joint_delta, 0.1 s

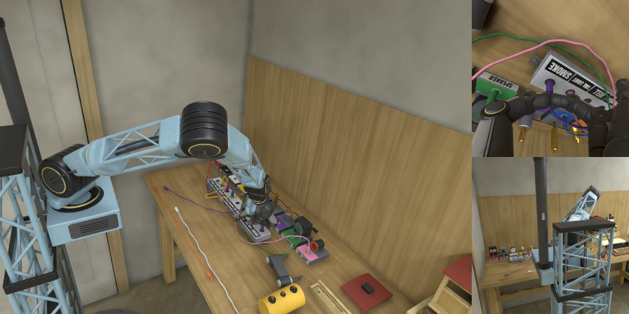R joints 48 61 45 109 -73 23 -80, 741 -103 69, 29 17 -94, -53 85 0, 0, tips 0 -11 156, 30 115 165, 0 9 160, -30 116 164. Torso joints 664. Base. Camera 112 -981 973, 42 77 -47, 89 -46 5

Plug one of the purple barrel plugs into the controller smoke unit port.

R503496506501508506494500t500506499i500499501m500487495r500499500 B500500500
